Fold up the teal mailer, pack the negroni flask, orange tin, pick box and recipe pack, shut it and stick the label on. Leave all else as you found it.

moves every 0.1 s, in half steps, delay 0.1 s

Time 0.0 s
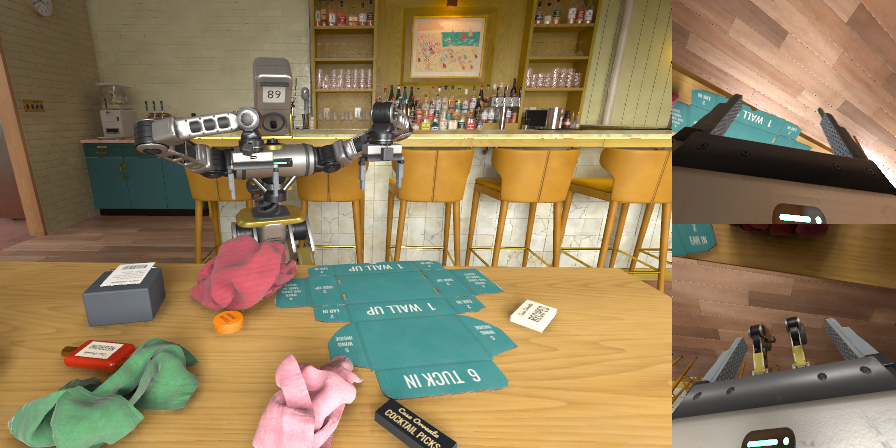C517 R442559507500600500405500468110e371516511 L535555523500600500595500533110e558513591

hold
R500496500 L500496500
R500484500e500484500 L500484500e500484500
R500468500e500466500 L500466500e500466500
R500454500e500456500 L500454500e500456500
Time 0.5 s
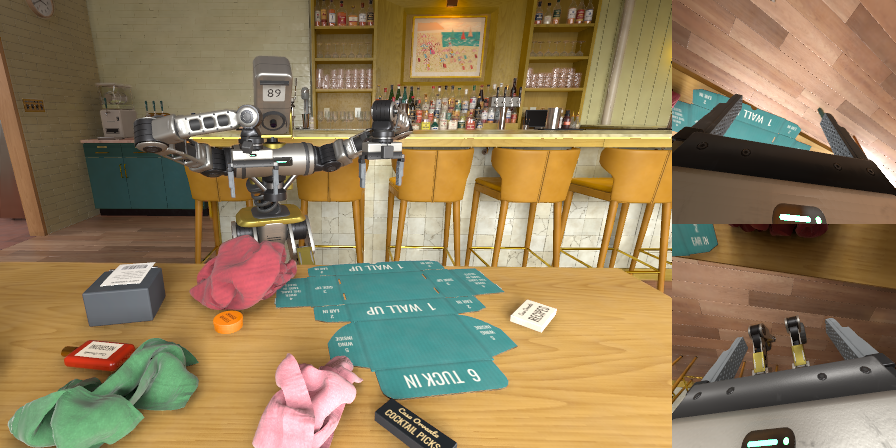C517 R442556507500600500405500468110e371515511 L535553523500600500594500533110e558511590

R500446500e502454501 L500448500e498454499
R500452500e502456501 L500452500e498456499
R500458500e500458500 L500456500e500458500
R500460500e500458500 L500460500e500458500
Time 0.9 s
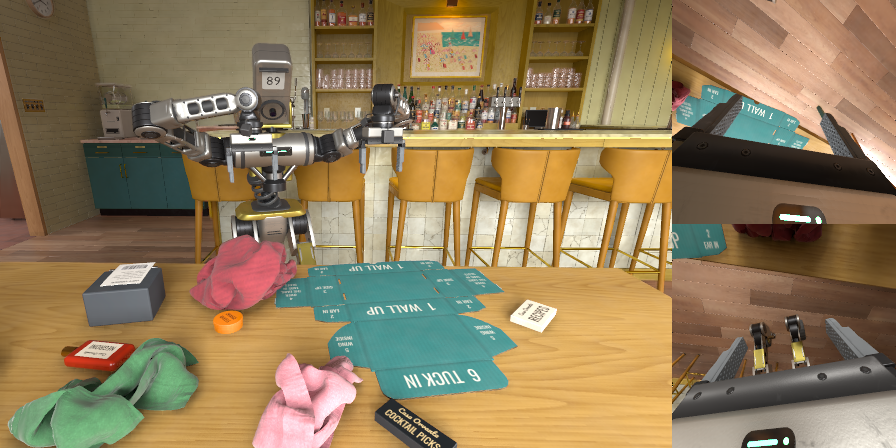C517 R442545507500600500405500468110e371503511 L535541523500600500595500533110e558499590

R500460500e500458500 L500460500e500460500
R500462500e500460500 L500462500e500460500
R500464500e500462500 L500464500e500462500
R500472500e499466498 L500472500e502466501
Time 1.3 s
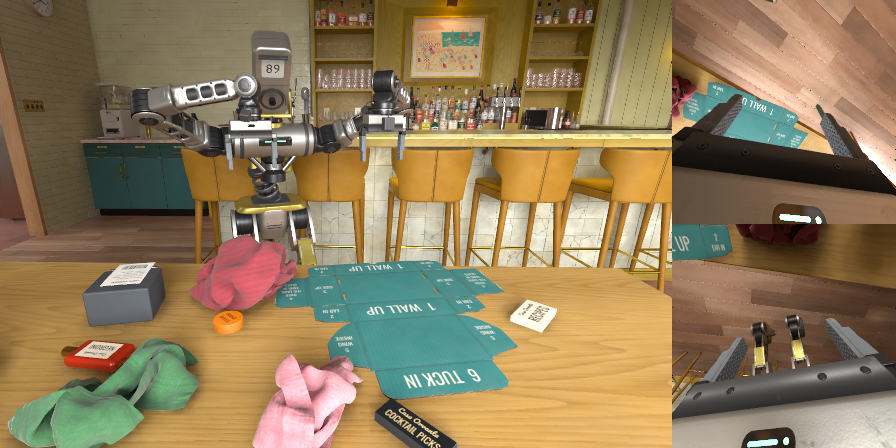C517 R442537507500600500405500468110e371496511 L535533523500600500594500533110e558493590

R500484500e499478498 L500486500e502478501
hold
hold
L500498500
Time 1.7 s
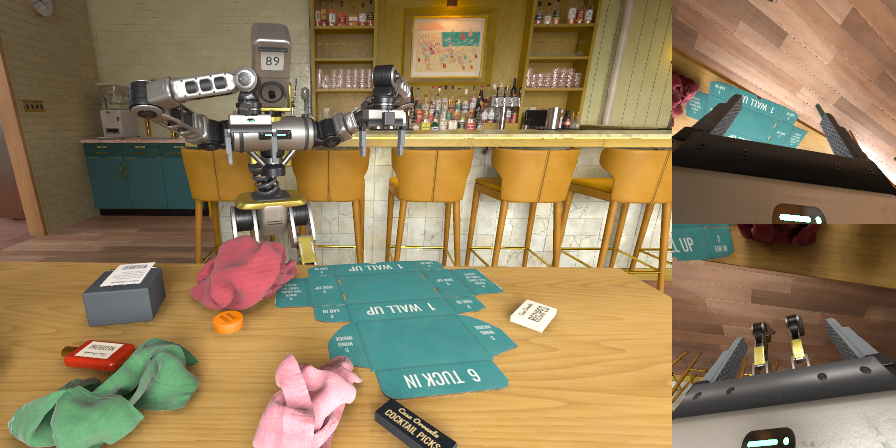C517 R442534507500600500405500468110e371491511 L535531523500600500595500533110e558488591

hold
hold
R500500500 B500500504
B500500513
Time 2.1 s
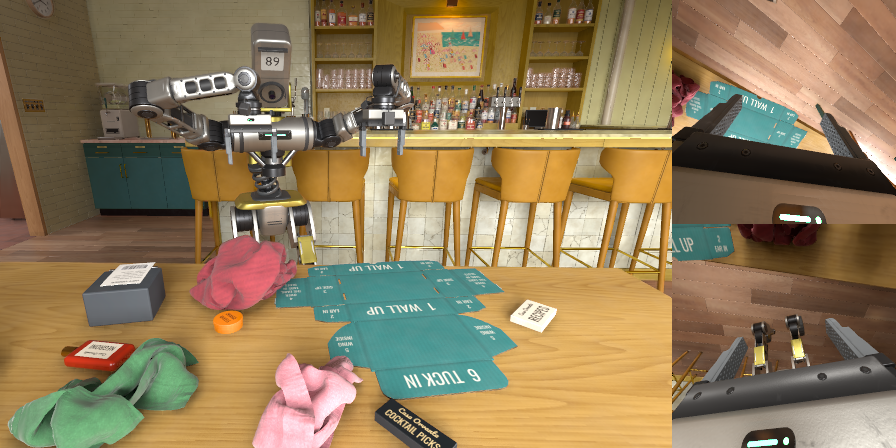C517 R442534507500600500405500467110e371491510 L535530523500600500594500533110e558488591

B500500525
B500500537
R502500501 L501500502 B500500547
B500500555
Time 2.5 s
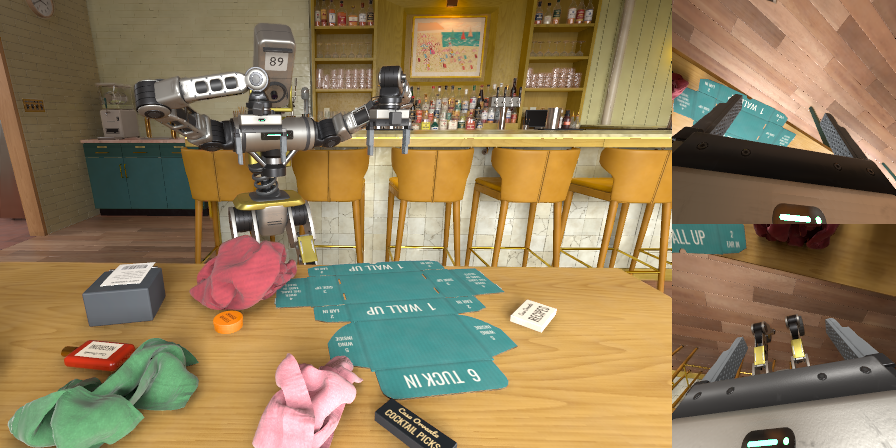C517 R451534507500600500408500460110e378491506 L542530532500600500591500541110e559488599

B500500563
L502500501 B500500569
B500500574
B500500577
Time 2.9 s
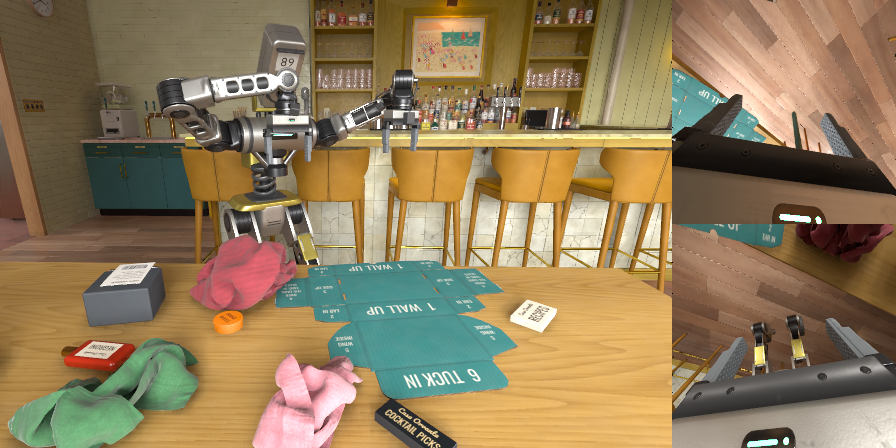C517 R470534512500600500418500443110e398491497 L555530554500600500582500558110e559488622

R502498501 B500500579
B500500579
B500500577
B500500573
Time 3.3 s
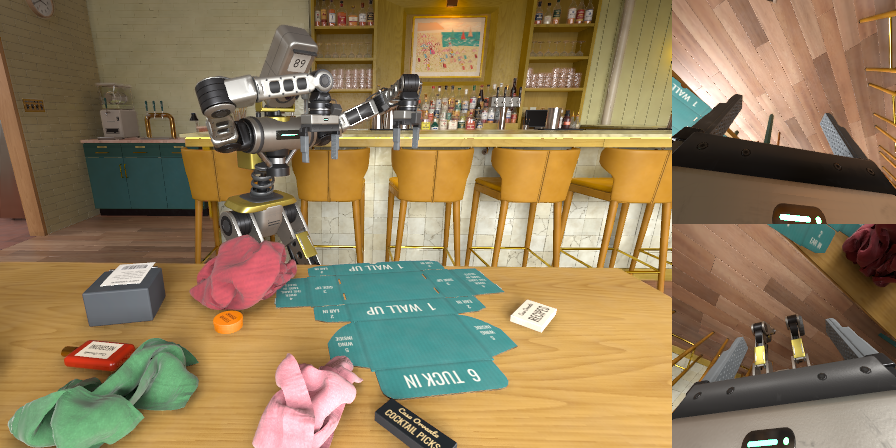C517 R494534524500600500436500423110e432491490 L565530587500600500563500577110e549488656

B500500567
B500500560
R499500498 B500500552
B500500543
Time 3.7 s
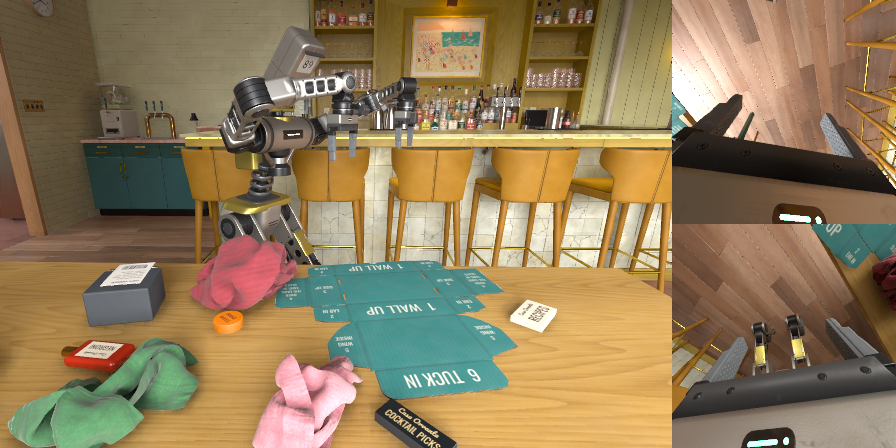C517 R508534535500600500450500413110e449491491 L567530609500600500550500587110e541488672

B500500533
B500500522
R499500498 L501500497 B500500511
L500500496 B502500503
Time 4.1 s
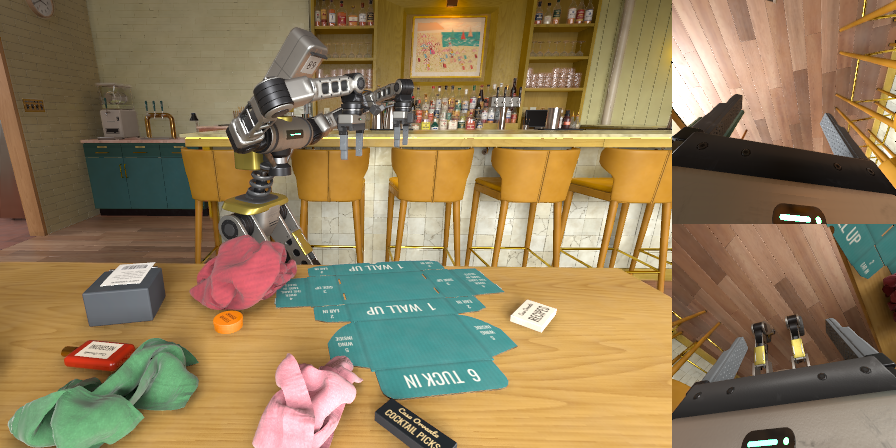C517 R514534541500600500458500409110e462491493 L566530620500600500541500591110e533488683

B508500499
B516500499
R502502499 B525500500
B532500500
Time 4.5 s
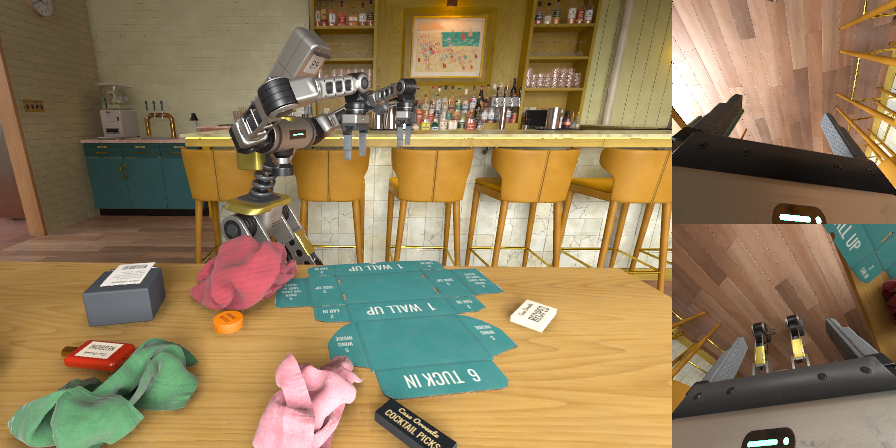C517 R518534539500600500458500409110e465491491 L570530618500600500542500591110e536488682

B539500500
B545500500
B550500500
B555500500
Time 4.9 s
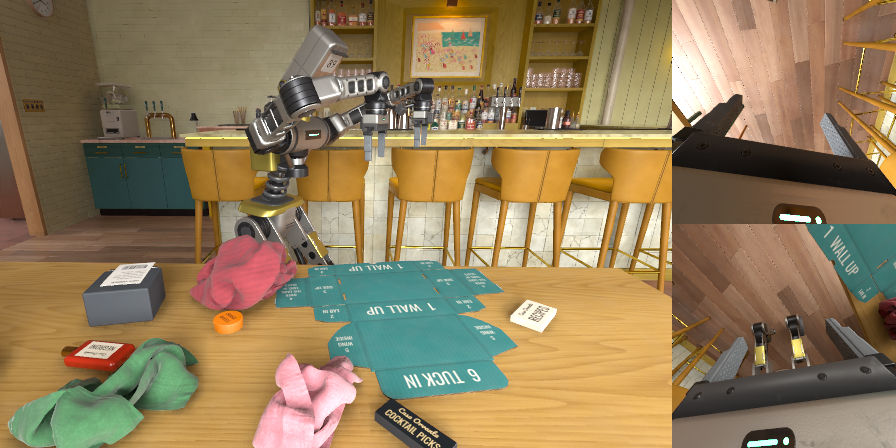C517 R534534532500600500458500409110e479491484 L586530610500600500542500591110e551488675

B560500500
B565500500
B568500500
B570500500
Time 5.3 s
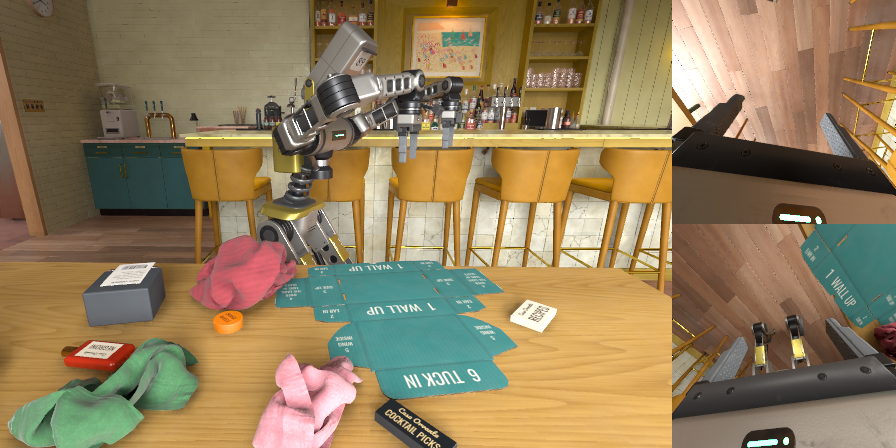C517 R558534520500600500458500409110e503491473 L611530599500600500542500591110e574488664

B571500500
B571500500
B571500500
B570500500
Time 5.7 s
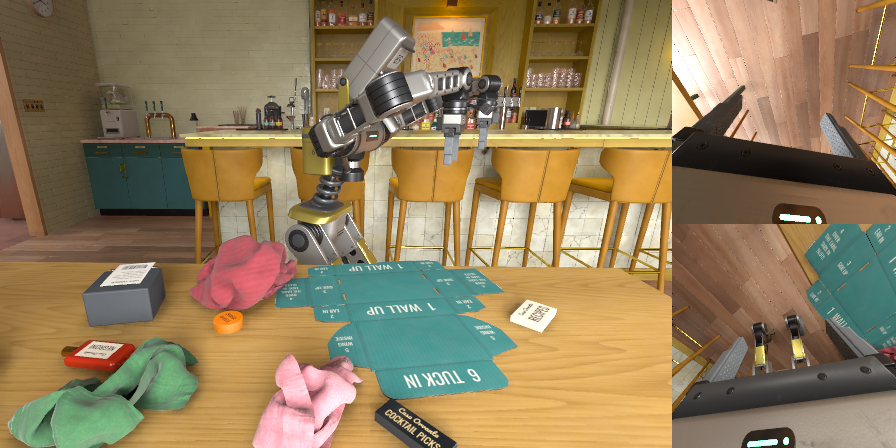C517 R586534507500600500458500409110e531491460 L639530586500600500542500591110e602488651

B569500500
B566500500
B562500500
B558500500
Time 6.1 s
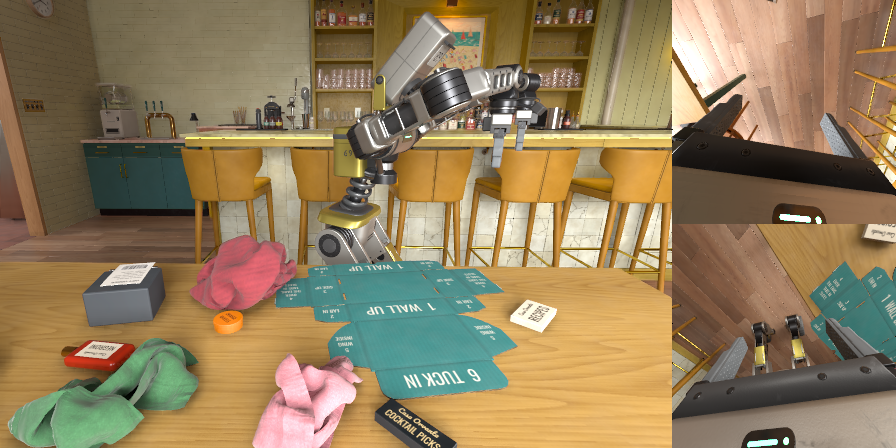C517 R616534493500600500458500409110e564491445 L668531572500600500542500591110e636488635

B553500500
B547500500
B541500500
L498498501 B535500500
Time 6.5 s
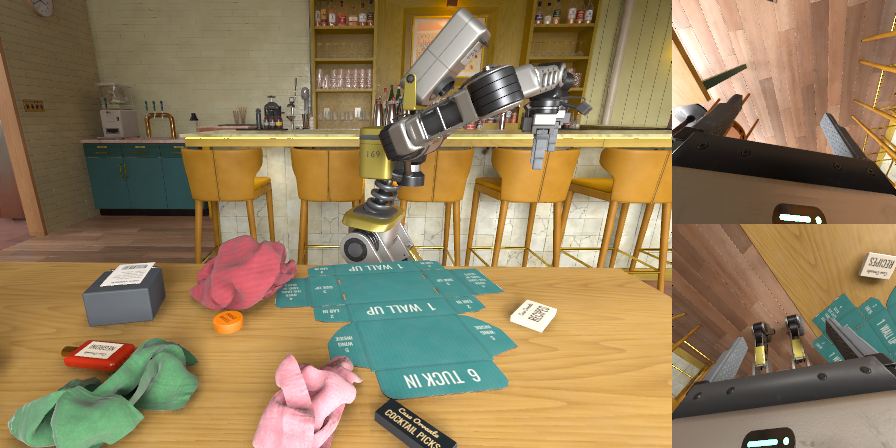C517 R635534485500600500458500409110e583491436 L688531563500600500542500591110e655488626

B528500500
B520500500
B512500500
hold
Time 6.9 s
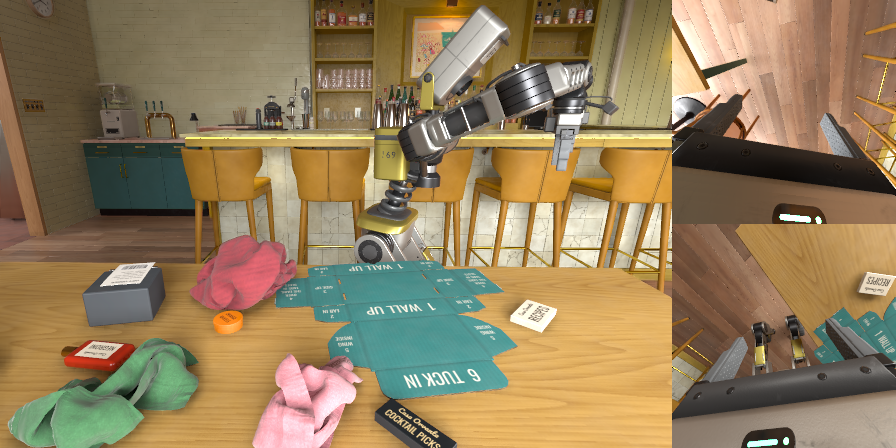C517 R643534481500600500458500409110e591491433 L696530559500600500542500591110e662488623

B500500496
B499500488
B500500478
B500500468
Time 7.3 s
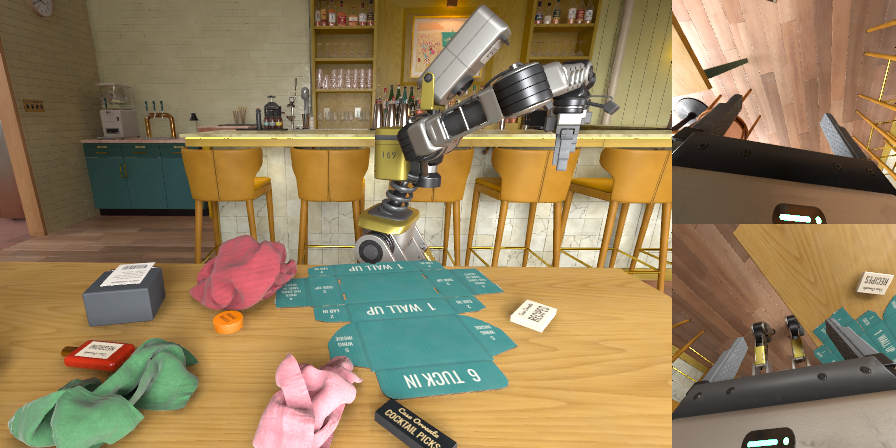C517 R642534479500600500456500410110e590491432 L696530556500600500544500590110e664488621

R499500498 B499500460
L499500498 B498500452
B498500445
R499500498 L500500497 B498501439
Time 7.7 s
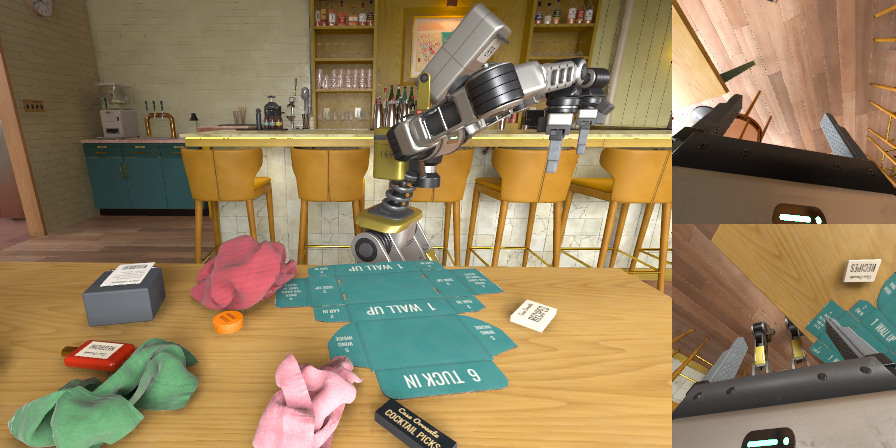C517 R632534470500600500445500417110e576491430 L696530540500600500555500584110e672488610

B498501433
B498500428
B498500424
B498500421
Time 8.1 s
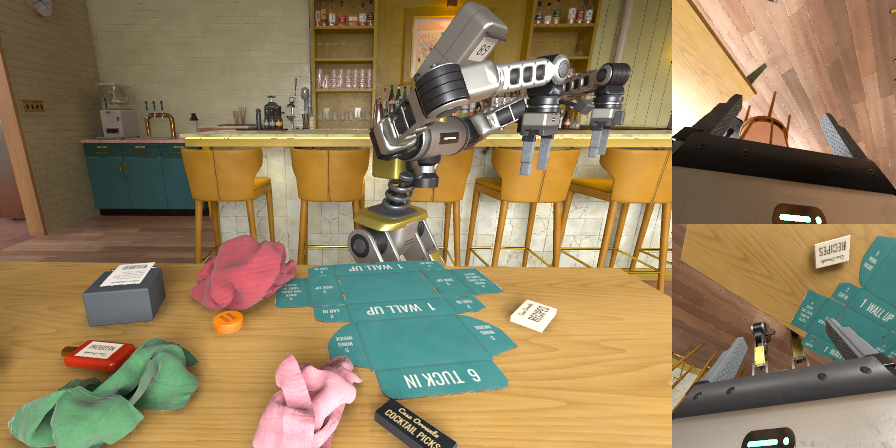C517 R614534459500600500429500430110e551491431 L691530514500600500571500570110e681488588

B497500419
B497500419
B497500419
L500500500 B498500420
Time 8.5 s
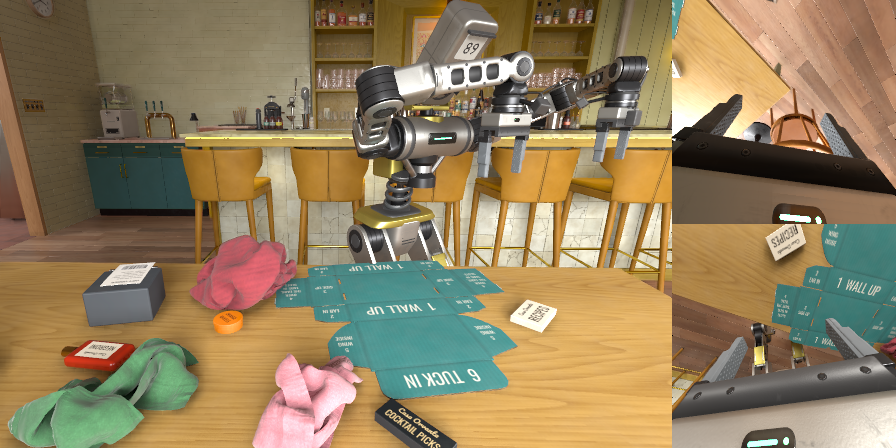C517 R587534451500600500412500452110e516491442 L676530482500600500588500548110e687488552

B498500422
B498501425
B497501430
B498500435
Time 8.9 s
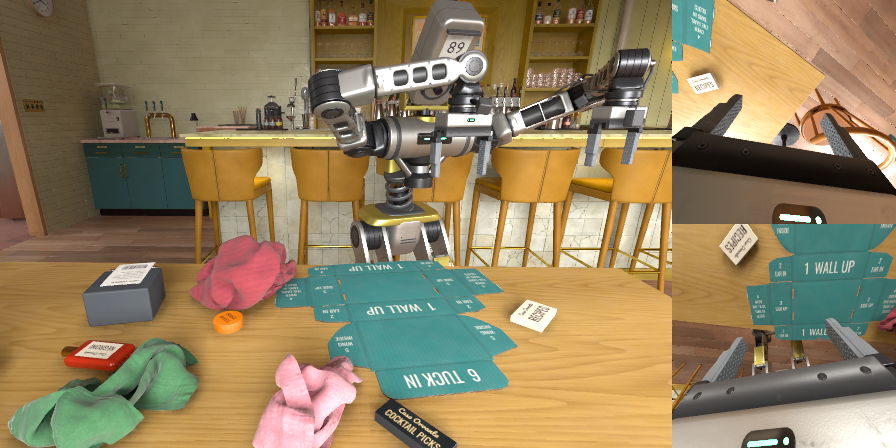C517 R566534449500600500404500471110e498492453 L660530462500600500595500530110e686488532

B498500441
L500500500 B498500448
B498500456
B499500464
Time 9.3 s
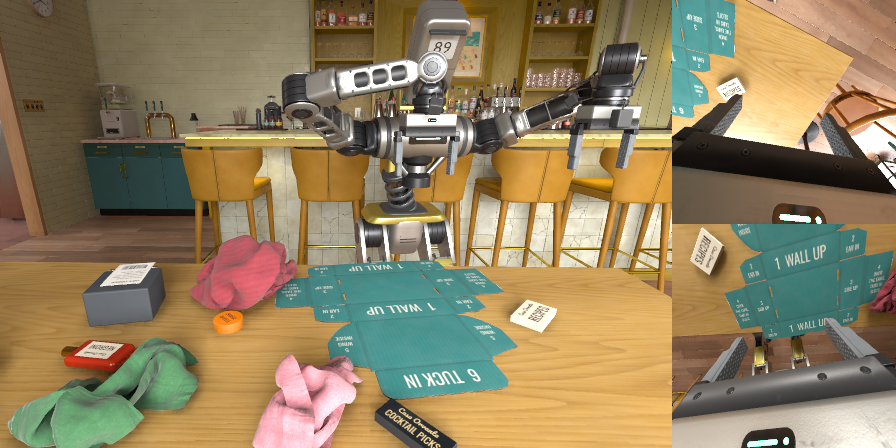C517 R547534452500600500401500489110e479492471 L642530447500600500599500511110e679488508

L502500500 B500500473
R502500500 B500500482
B500500491
R502500500 L502500502
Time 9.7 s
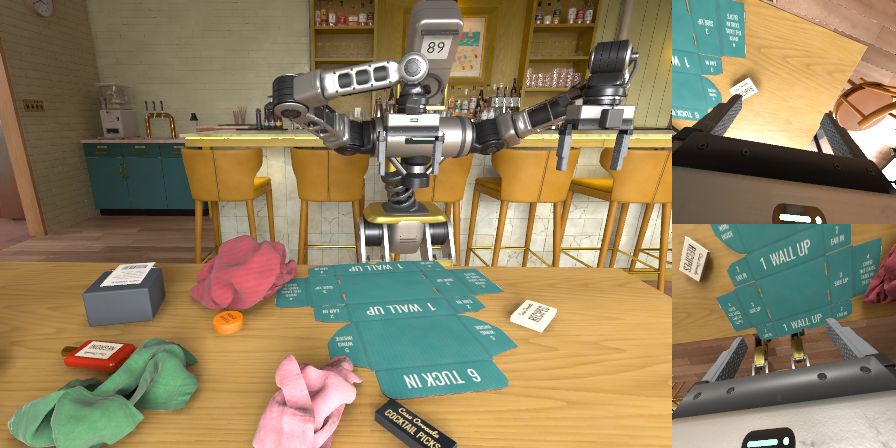C517 R541534453500600500400500495110e474491476 L636530443500600500600500506110e676488502

hold
hold
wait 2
R502500500
R506502502504502496500
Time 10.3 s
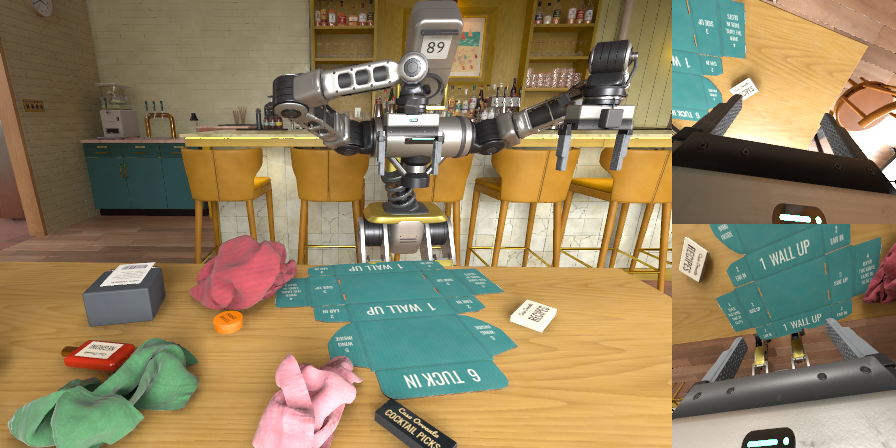C517 R542534453500600500400500495110e474491476 L636530443500600500600500506110e676488502

R514506506508506490500
R522510510512512486500
R532512515518516480500
R542512517523520474500e496518496
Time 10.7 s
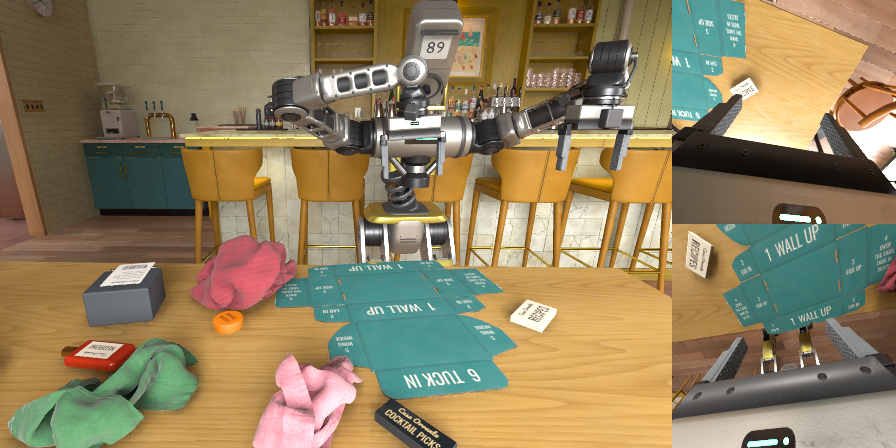C517 R546536455511599509401511503110e474495475 L636530443500600500600500506110e676488502

R550510519529526469500e494520496
R558504519537534465500e494528494
R564496515543540461500e490536494
R570488509551546459500e490542494
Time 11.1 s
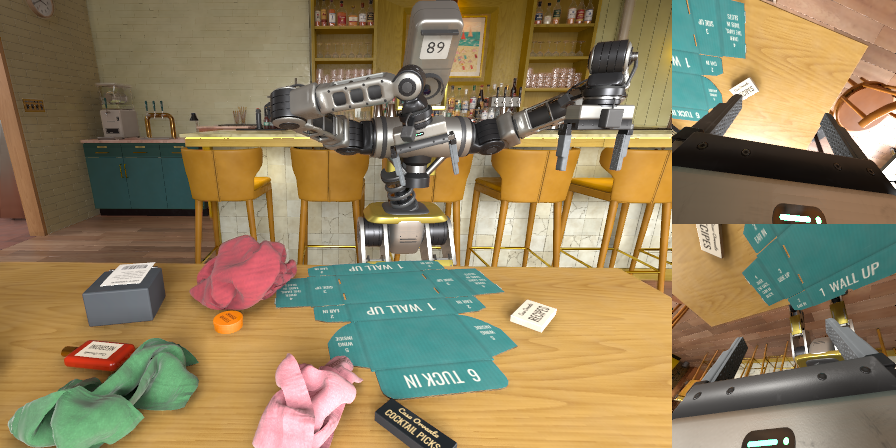C517 R557537459535590525408528528110e473498474 L636530443500600500600500506110e676488502

R572478498559552459500e492544494
R570468483567558459500e488546498
R563460461575564458500e486552500
R551458435583570458500e486554502
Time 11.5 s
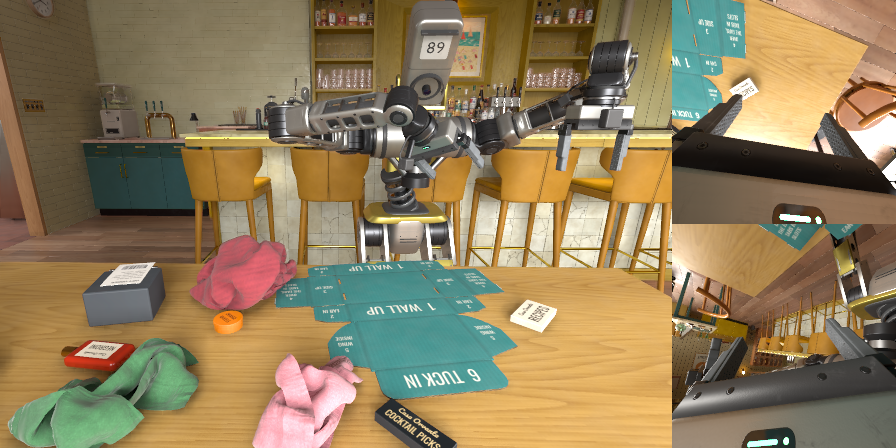C517 R574530455577552537445524580110e471510473 L636530443500600500600500506110e676488502

R534462407591574458500e484558506
R515474380601578460500e488558506
R491494354609580462500e484560512
R461526335615582462500e486562514
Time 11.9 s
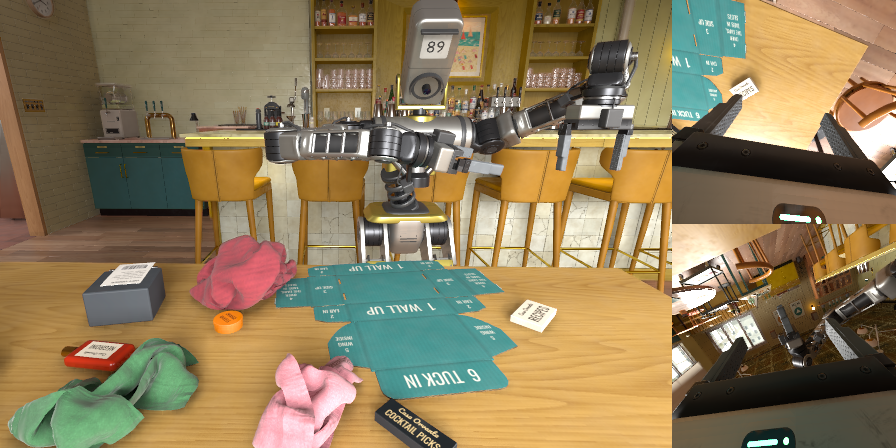C517 R578525435599511512492473596110e469519474 L636530443500600500600500506110e676488502

R430566327621582459500e484560518
R400606332623584459500e484558522
R383642352627584459500
R390640390625578453500
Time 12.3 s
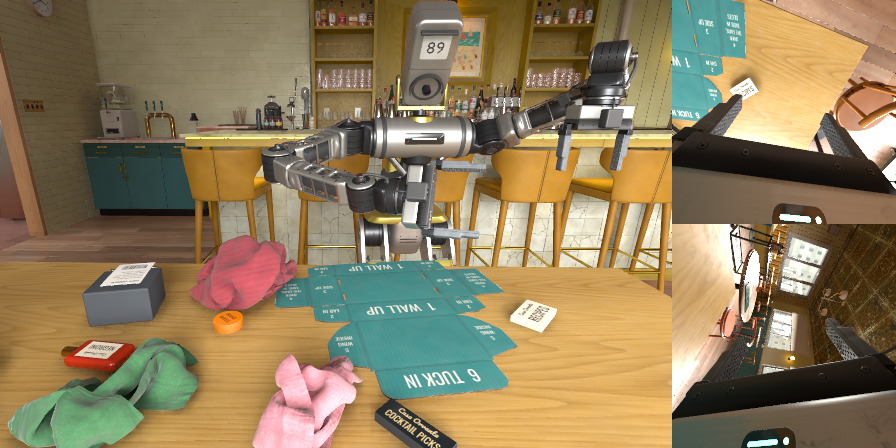C517 R561542398588499452516406531110e466532477 L636530443500600500600500506110e676488502

R419610432617568444500
R451576463609562436500
R458562479599560442500
R434562479583558464500e504508500
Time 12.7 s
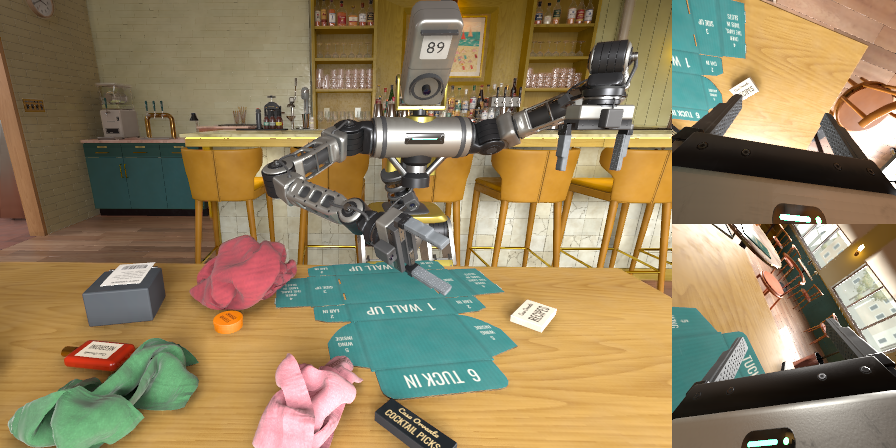C517 R544566384557528423463425445110e466543481 L636530443500600500600500506110e676488502

R404562478570556487500e496482496
R386556484562554499500
R388550502560550503500
R396544520558546503500
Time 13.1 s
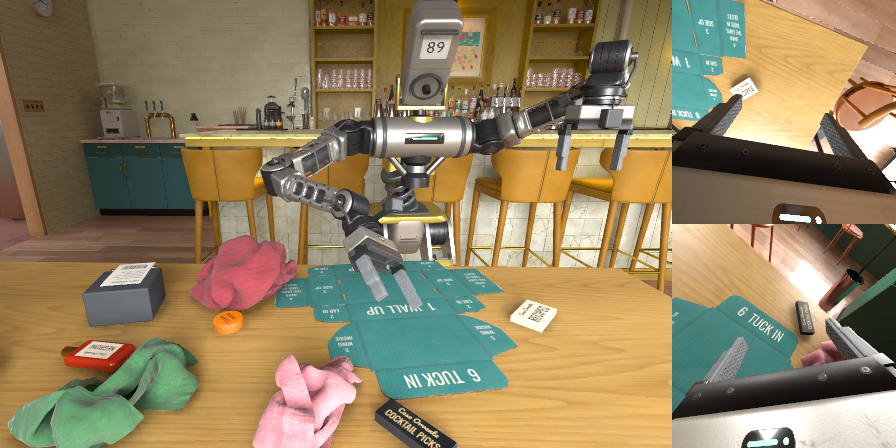C517 R522578382529563428434459437110e464539481 L636530443500600500600500506110e676488502

R407534534556542501500
R419526546554538499500
R433518553552534497500
R443510557548530497500e494472496
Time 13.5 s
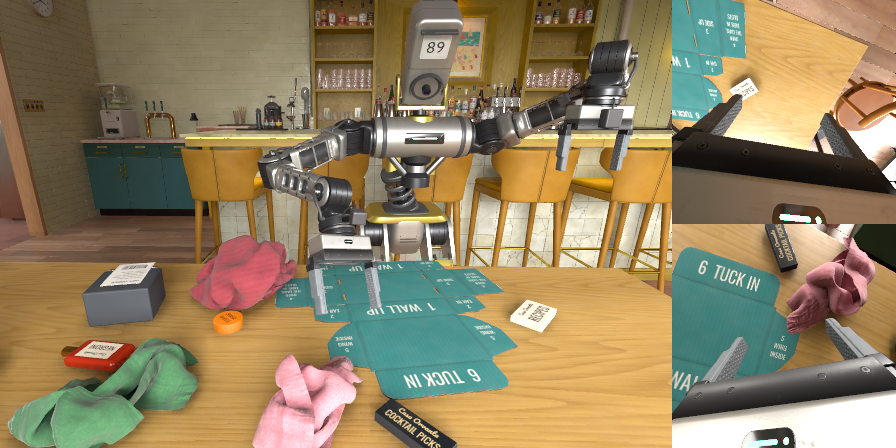C517 R504584391512588453417483447110e463535481 L636530443500600500600500506110e676488502

R453502559544526499500e494474498
R461496559542522499500
R471492555538520497500
R475488549534516495500
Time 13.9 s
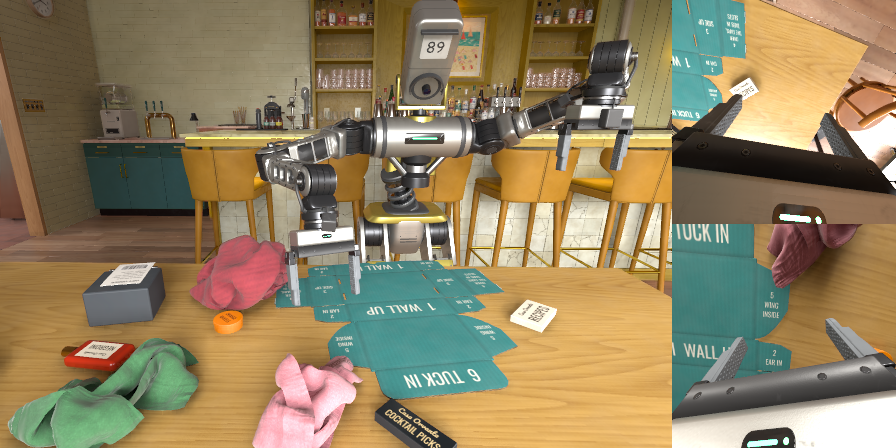C517 R496584402508597478409498459110e462531481 L636530443500600500600500506110e676488502

R481486544528512497500
R485488538524510498500
R489488532520508498500
R493490524516506498500
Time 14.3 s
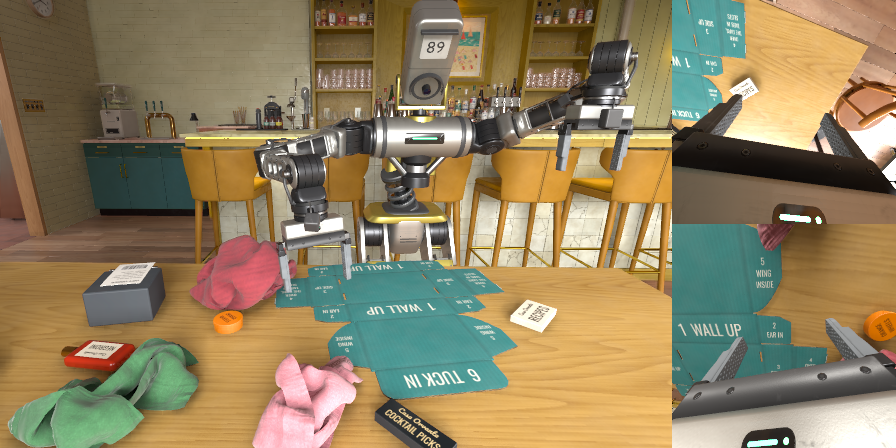C517 R492581412510600498405509469110e461529481 L636530443500600500600500506110e676488502

R494492516510504500500
R498496508506502500500
hold
hold
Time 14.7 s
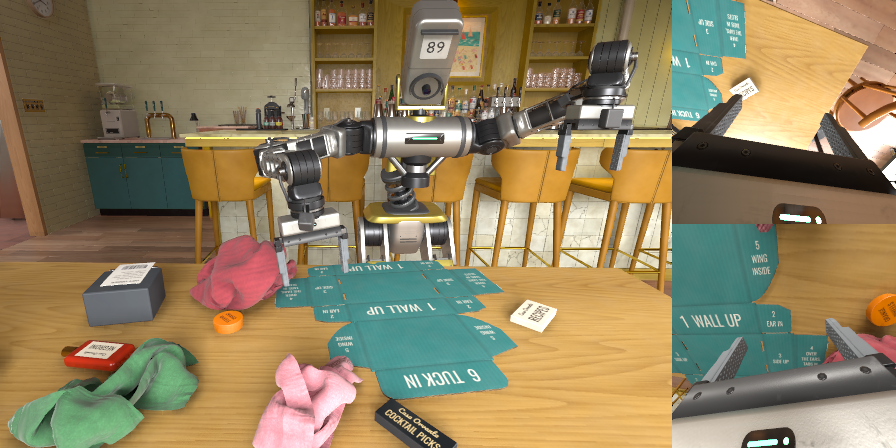C517 R491580415510599503405511471110e461529481 L636530443500600500600500506110e676488502

hold
R500500500500500500489 L486526486496512500495
R500500500500500500478 L471554473494526502488
L463574463492534504500
R500500500500500500489 L459580457490538504494
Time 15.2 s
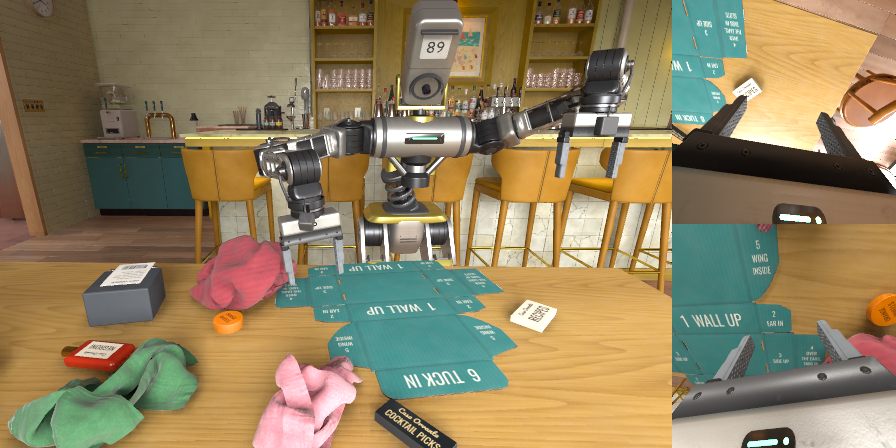C517 R491580415510599503405511471088e461529481 L632538439499600497600501493098e675491497

R500500500 L457584457490540504500e481528464
R500500500500500500489e498492500 L455584457490540504493
L455584457488540504500
R500500500500500500489 L457584455488540504494
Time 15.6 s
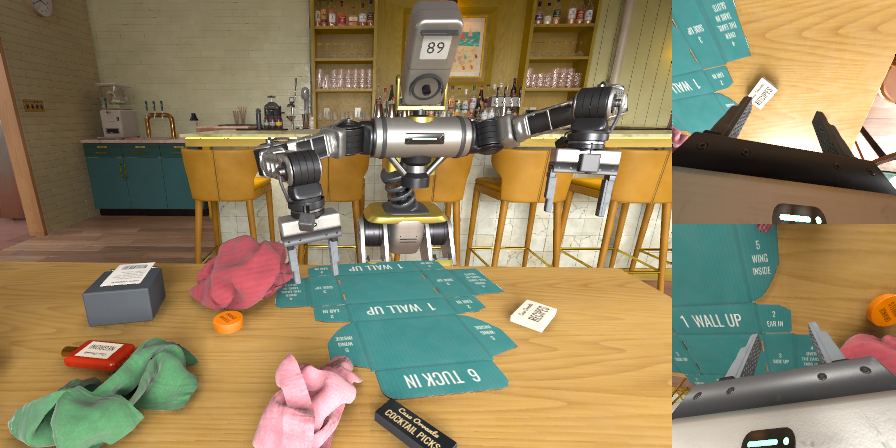C517 R491580415510599503405511471066e461528481 L624554431495600492595502468085e672496491

L457584455490540504500
R500502500500500500489 L455582457490538504495
R500500500 L461574463490534502500e471536471
L469558471492528502500e476526479
